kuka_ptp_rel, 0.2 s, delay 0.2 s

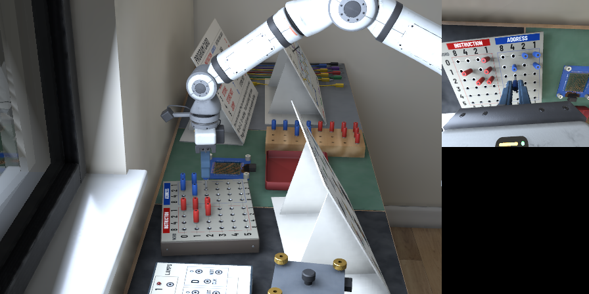R joints 13 57 71 0 53 -14, 716 -149 109, 0 0 -100, 3 -100 0, 12. Torso joints 512. Base. Camera 703 1344 880, -1 -90 -43, -100 2 0

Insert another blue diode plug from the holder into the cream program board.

PTP_REL {A1 0.02, A2 1.35, A3 0.06, A4 0.10, A5 -1.59, A6 -0.08}
GRIP(0.0)
